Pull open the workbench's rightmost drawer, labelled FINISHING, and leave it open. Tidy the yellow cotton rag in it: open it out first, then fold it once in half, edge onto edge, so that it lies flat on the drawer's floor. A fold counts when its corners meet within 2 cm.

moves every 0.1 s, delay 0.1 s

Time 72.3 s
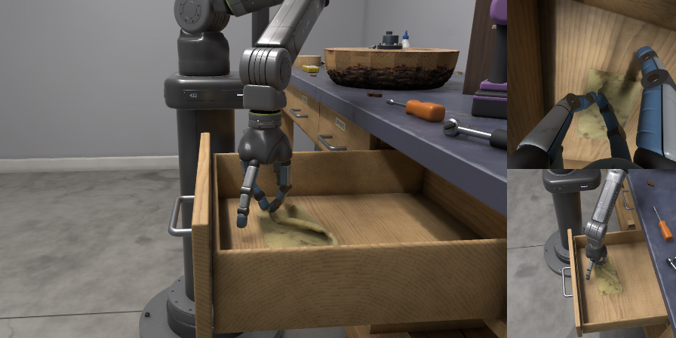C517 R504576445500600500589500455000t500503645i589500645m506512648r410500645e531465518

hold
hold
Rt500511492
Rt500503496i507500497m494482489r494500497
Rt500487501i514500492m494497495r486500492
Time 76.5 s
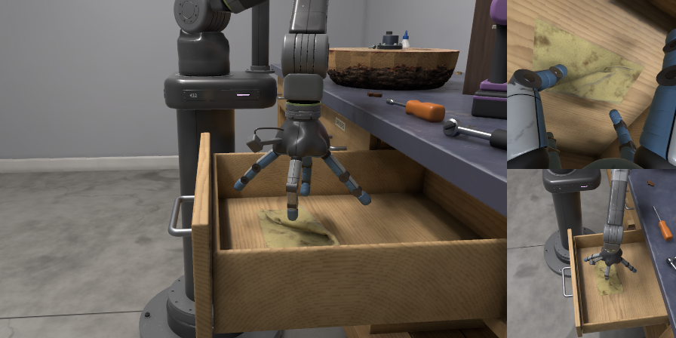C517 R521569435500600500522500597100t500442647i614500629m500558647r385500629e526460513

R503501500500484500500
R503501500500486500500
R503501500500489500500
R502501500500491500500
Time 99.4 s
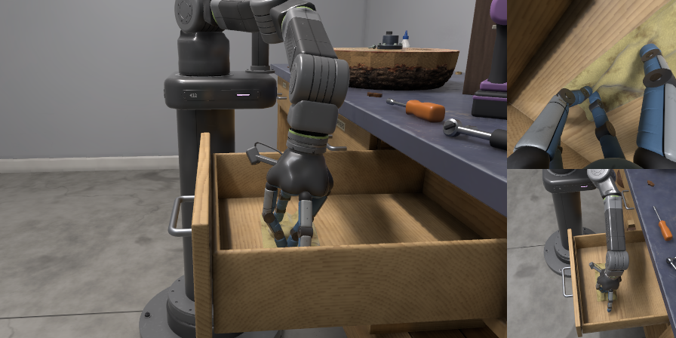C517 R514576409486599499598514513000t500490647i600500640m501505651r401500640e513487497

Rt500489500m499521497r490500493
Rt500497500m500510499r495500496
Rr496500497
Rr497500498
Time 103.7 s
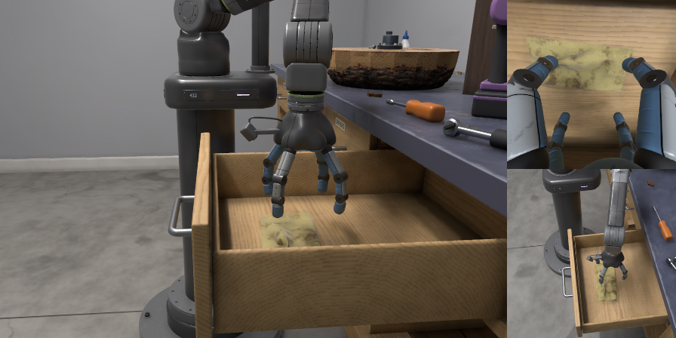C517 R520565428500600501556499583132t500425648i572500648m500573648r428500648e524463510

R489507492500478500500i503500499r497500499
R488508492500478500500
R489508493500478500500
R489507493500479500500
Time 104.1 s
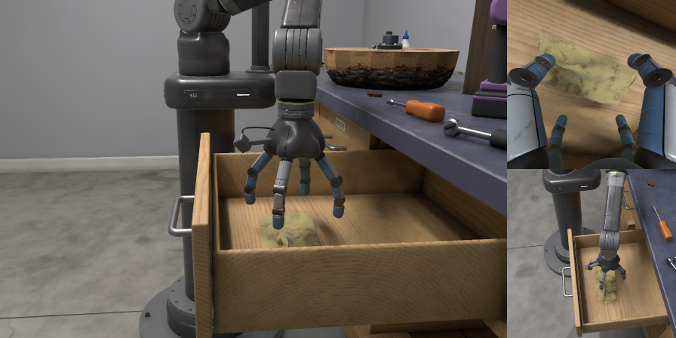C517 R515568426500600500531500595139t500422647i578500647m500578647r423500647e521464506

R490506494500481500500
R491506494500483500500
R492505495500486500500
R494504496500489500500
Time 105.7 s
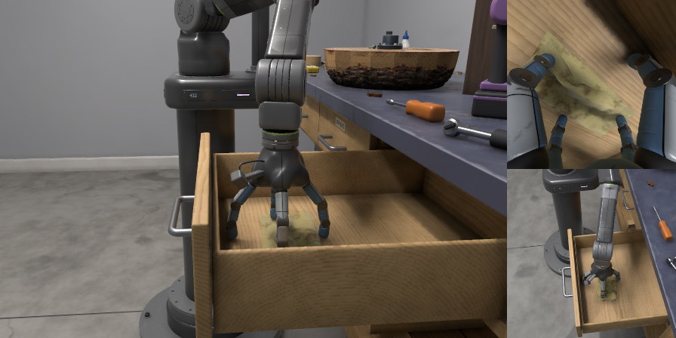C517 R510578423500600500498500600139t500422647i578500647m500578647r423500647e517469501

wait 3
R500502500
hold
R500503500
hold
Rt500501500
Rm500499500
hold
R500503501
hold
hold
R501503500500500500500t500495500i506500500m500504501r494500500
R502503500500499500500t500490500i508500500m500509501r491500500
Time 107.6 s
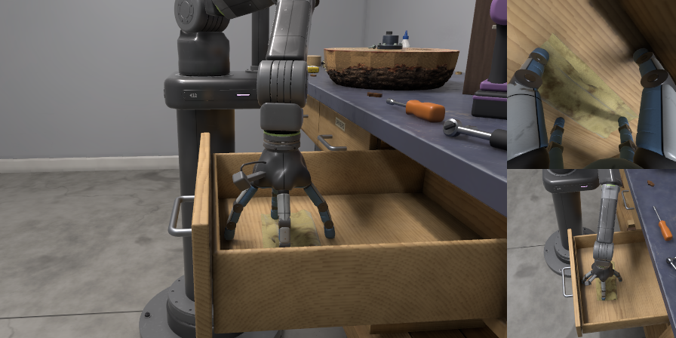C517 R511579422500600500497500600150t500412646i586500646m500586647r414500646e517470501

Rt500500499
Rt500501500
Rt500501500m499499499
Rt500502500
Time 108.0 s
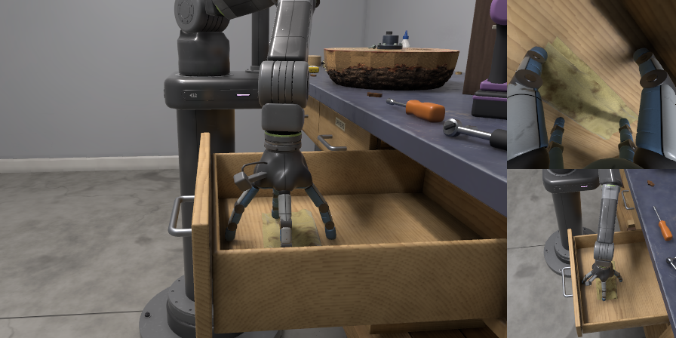C517 R511579422500600500497500600150t500411645i586500647m500590646r414500647e517470501

R500496500t500502501m499498500
R500488500t500503501m499497501
R501479500m500497501
R501473499
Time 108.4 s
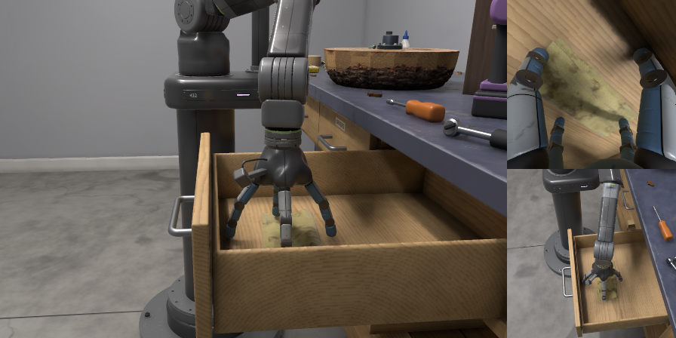C517 R511577422500600499497501600150t500413646i586500646m499588646r414500647e517469501

R502471498
R501474497
R501480498
hold
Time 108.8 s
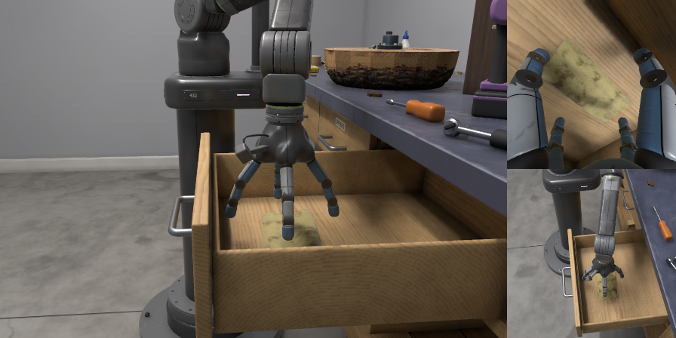C517 R512567421500600499497501600150t500414646i586500647m500586646r414500647e518464503

hold
hold
hold
R501486501
R503471503
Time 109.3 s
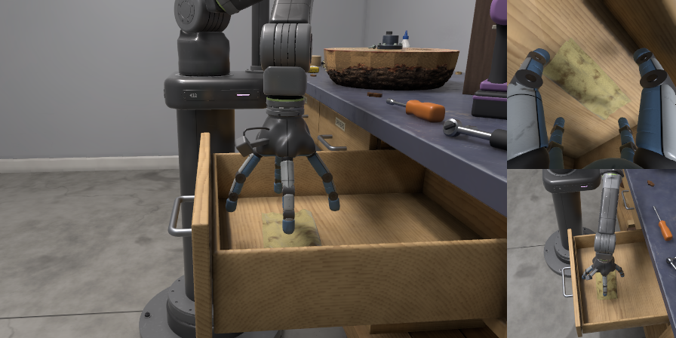C517 R512565421500600499497501600150t500414646i586500647m500586646r414500647e518462504

R505454507
R507447511
R507444516
R507446519
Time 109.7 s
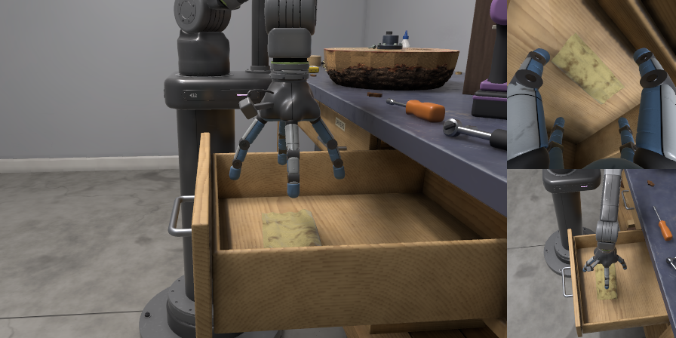C517 R514549424500600499497501600150t500414646i586500647m500586646r414500647e519454508

R507451520501500500500
R506458518
R505466515
R504473511
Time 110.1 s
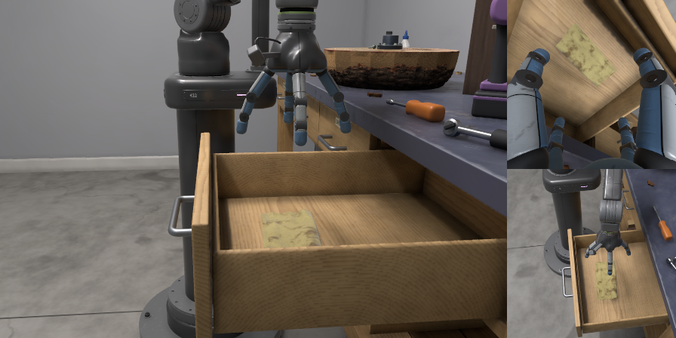C517 R517532431500600499497501600150t500414646i586500647m500586646r414500647e520442517

R503483507
R501492503
hold
hold
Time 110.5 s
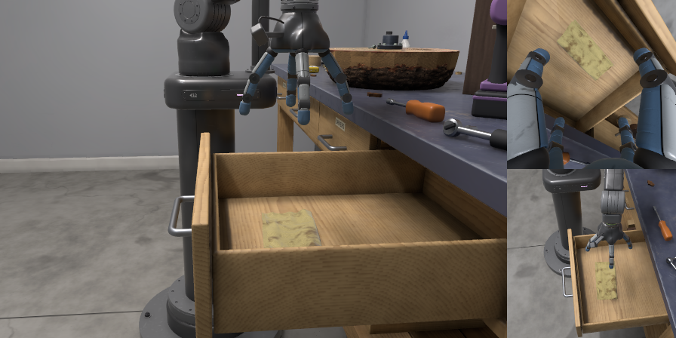C517 R517527433500600500497501600150t500414646i586500647m500586646r414500647e519438521

hold
hold
hold
hold
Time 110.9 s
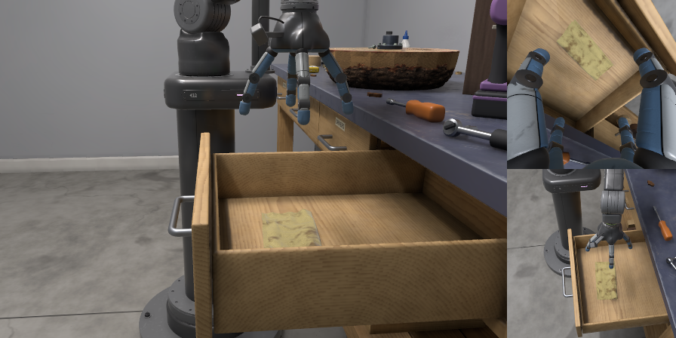C517 R517527433500600500497500600150t500414646i586500647m500586646r414500647e519438521

hold
hold
hold
hold
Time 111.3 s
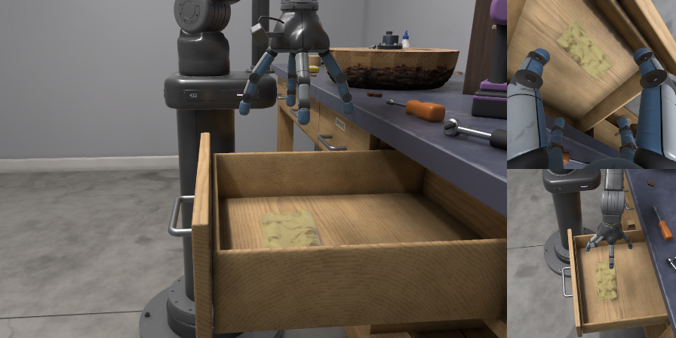C517 R517527433500600500497500600150t500414646i586500647m500586646r414500647e519438521

done
